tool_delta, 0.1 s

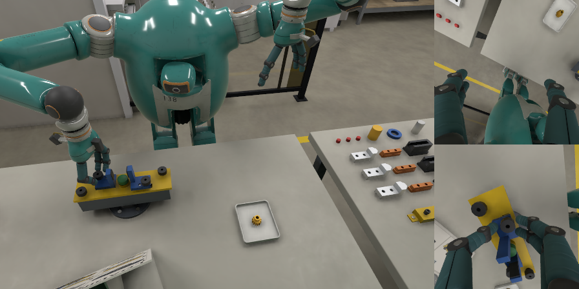R -312 581 469, 0 100 1, 14 -1 99, 29, tips 0 -23 145, 12 23 146, -12 22 146. L 188 396 689, 0 100 -1, -81 -1 -59, 126, tips 0 75 145, 12 -74 147, -12 -74 147. Base. Camera 1548, 1 70 71, 100 -2 0

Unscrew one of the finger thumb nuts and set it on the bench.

R500501500500500550503t500498501i500501500m500501501 L500500500
